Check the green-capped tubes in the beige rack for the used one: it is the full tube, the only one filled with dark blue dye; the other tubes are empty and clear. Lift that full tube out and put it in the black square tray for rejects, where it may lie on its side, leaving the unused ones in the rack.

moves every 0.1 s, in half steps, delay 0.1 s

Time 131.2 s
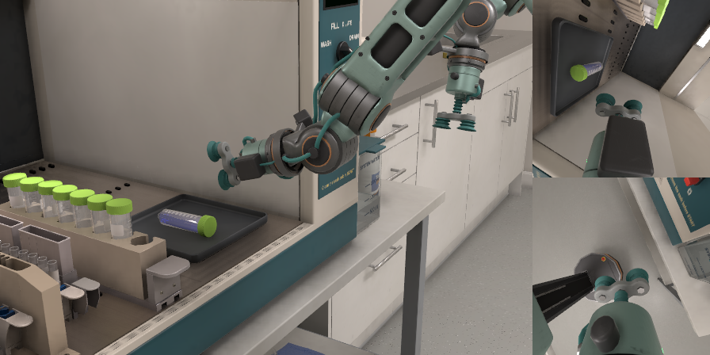C519 R580574528479593469430508571040e657489569 L480576492416528546471404504040e567496456

hold
hold
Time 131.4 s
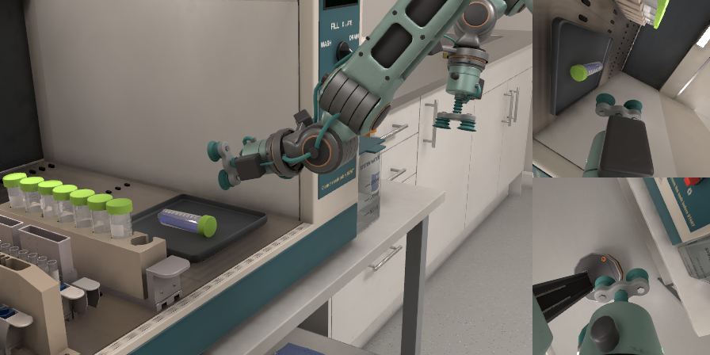C519 R580574528479593469430508571040e657489569 L480576492416528546471404504040e567496456

hold
hold
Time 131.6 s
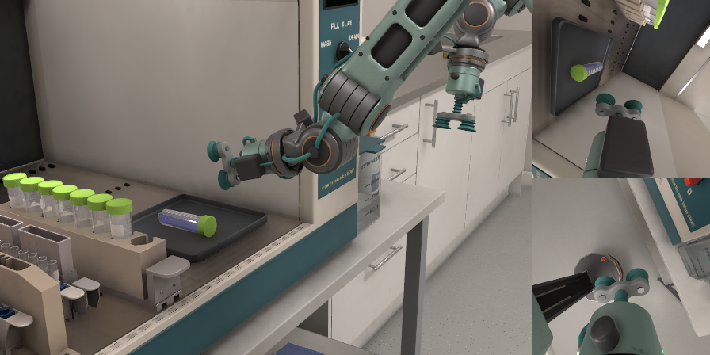C519 R580574528479593469430508571040e657489569 L480576492416528546471404504040e567496456

hold
hold
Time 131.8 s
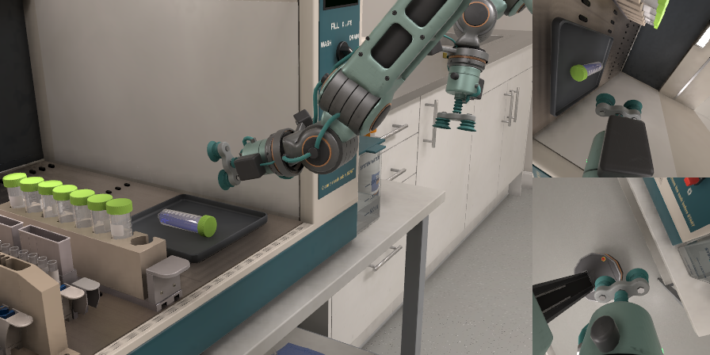C519 R580574528479593469430508571040e657489569 L480576492416528546471404504040e567496456

done
